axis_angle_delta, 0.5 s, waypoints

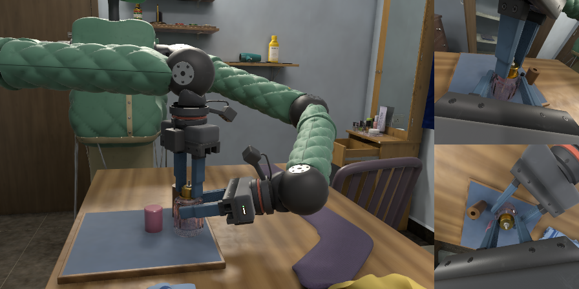R 847 182 101, 0 0 -100, 83 56 0, 34. L 848 185 65, -34 -91 -22, -94 35 0, 55. Base. Camera 1465 104 324, -95 20 -22, 20 98 2

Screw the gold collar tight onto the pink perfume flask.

right position: 0.0 0.0 0.1; rotation: -0.02 0.02 1.00 7.1; gripper: 1.3
left position: 0.0 0.0 -0.1; rotation: 0.08 -0.18 -0.98 0.4; gripper: 4.5
base: 0.0 0.0 0.0
